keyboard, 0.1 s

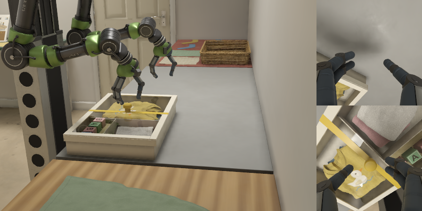R -123 422 1342, -1 100 0, -78 -1 -63, 68, tips 0 -43 146, 12 42 146, -12 42 147. L 12 422 1712, 0 100 0, 96 0 29, 61, tips 0 40 145, 12 -39 146, -12 -39 146. Base. Camera 560, -1 32 95, 100 3 0

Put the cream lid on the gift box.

R> d7 r5 s16 e1 z6 thumb 0 -2 0 index 0 2 0 middle 0 2 0 L> d3 r3 w5 z7 thumb 0 2 0 index 0 -2 0 middle 0 -2 0
